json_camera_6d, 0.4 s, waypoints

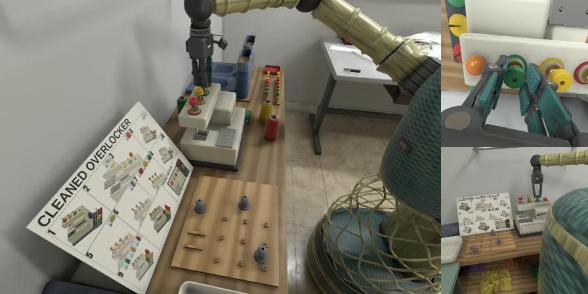R -62 -240 833, 0 75 66, -39 61 -69, 27. Base. Camera 617, 0 -75 -66
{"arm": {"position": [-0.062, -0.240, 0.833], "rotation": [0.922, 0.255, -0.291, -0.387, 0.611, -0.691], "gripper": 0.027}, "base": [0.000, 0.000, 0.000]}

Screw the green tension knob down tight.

{"arm": {"position": [-0.062, -0.240, 0.833], "rotation": [0.313, 0.627, -0.713, -0.950, 0.214, -0.228], "gripper": 0.021}, "base": [0.000, 0.000, 0.000]}
